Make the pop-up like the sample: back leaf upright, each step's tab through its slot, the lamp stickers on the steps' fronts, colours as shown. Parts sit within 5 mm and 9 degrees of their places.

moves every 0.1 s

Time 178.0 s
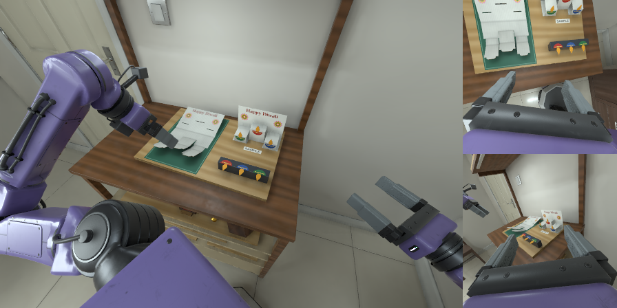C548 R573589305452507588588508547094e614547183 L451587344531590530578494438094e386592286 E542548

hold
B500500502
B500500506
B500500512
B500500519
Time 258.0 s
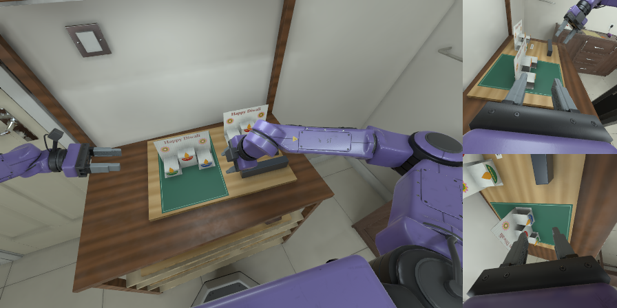C551 R495627342458585530526543414050e601578309 L409620340590534527529500404050e377557257 E485551

R501500500
hold
hold
hold
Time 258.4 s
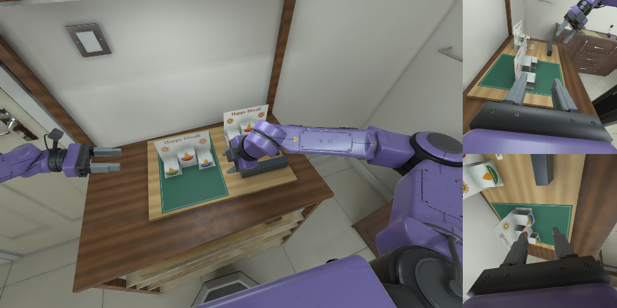C551 R496627342458585531526544414050e601578309 L409620340590534527529500404050e377557256 E485551

hold
hold
hold
hold
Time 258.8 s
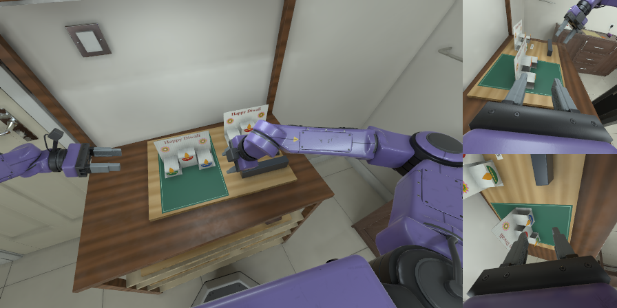C551 R496627342458586530526543414050e601578309 L409620340590534527529500404050e377557256 E485551

done
